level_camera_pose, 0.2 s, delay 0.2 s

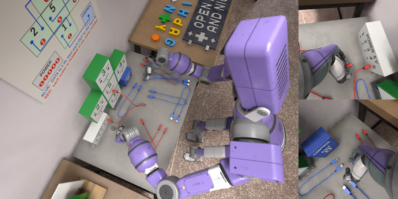R -32 1028 535, -37 67 -64, -16 63 76, 12, tips 17 28 106, 17 66 108, 7 44 74, -10 40 66. L -185 1036 213, -24 66 71, 31 -64 70, 1, tips 17 -34 106, 18 -56 108, 7 -45 63, -10 -43 56. Base. Camera 1094, -1 93 36, 100 1 0
R492757384463567436484563576012t500500500i500500500m500500500r500500500 L454759303476566571531436570001t500500500i500500500m500500500r500500500 B500500500

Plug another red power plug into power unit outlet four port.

R492757384463567436484564576012t500499500m500500499 L441764308476566571531436570000t501492496i502509495m500501501
